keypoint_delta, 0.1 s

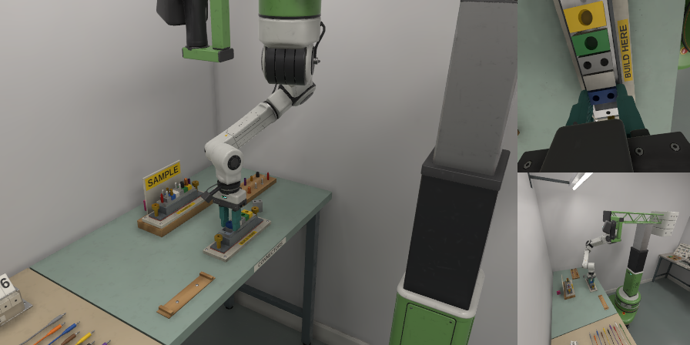R -94 743 1198, 0 100 0, 84 0 -54, 33. Base. Camera 1614, 0 43 90, 100 1 0

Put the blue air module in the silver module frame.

R500500500487501508512501492 B500500500
